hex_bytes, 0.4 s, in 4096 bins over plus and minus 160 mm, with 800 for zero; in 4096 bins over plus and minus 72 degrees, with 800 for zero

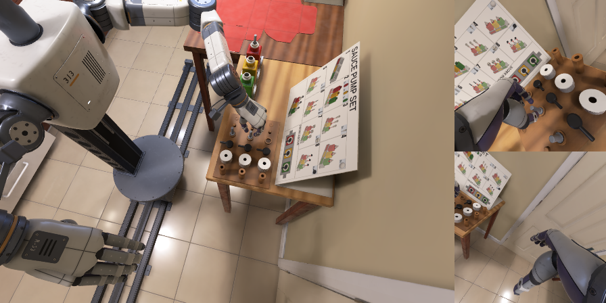R -229 433 14, 0 100 0, 97 0 -23, 96, tips 15 -12 123, 21 106 124, 4 106 125, -13 107 122, -28 104 102. L 62 715 385, 0 100 0, -88 0 47, 9, tips 15 -29 124, 15 -64 126, 7 -44 74, -10 -40 66, -21 -39 60. Base. Camera 1626, -3 92 40, 100 3 0

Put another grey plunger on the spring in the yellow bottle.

80080080080080080000080080080080080080080080080080080080080080080080080080F800800800FD68017CA7FA80A8527EF800800800800800800800800800800800800
